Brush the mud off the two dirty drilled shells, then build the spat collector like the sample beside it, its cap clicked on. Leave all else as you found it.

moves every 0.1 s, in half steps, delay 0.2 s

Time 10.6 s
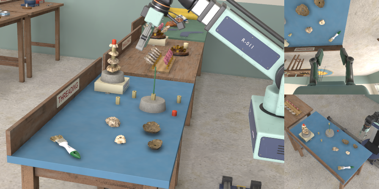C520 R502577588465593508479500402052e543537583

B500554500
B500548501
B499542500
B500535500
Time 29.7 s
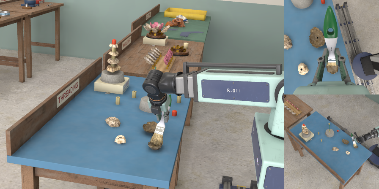C520 R528656619523581554592500461019e535605575

R520496550
R509494519
R493500483
R482500455
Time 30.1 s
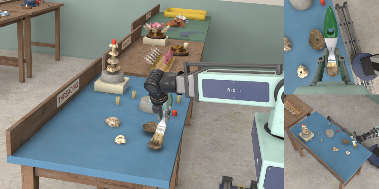C520 R530656624523581553592500460019e537606579

R479498452
R491502481
R505508516
R518504543
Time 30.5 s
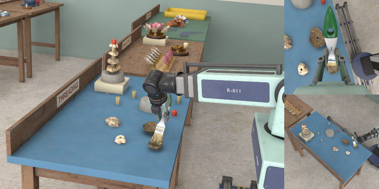C520 R528656619523581554592500461019e535605575

R523496549
R509494519
R493500483
R480500456
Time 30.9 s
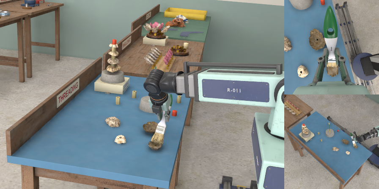C520 R530656625523581553592500460019e537605580

R481498452
R493502481
R508506515
R518504543
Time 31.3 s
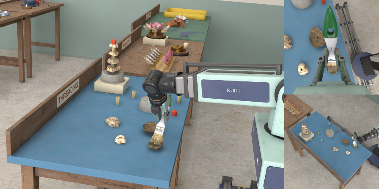C520 R528656619523581554592500461019e535605575

R522494553
R516492538
R509494519
R503498505
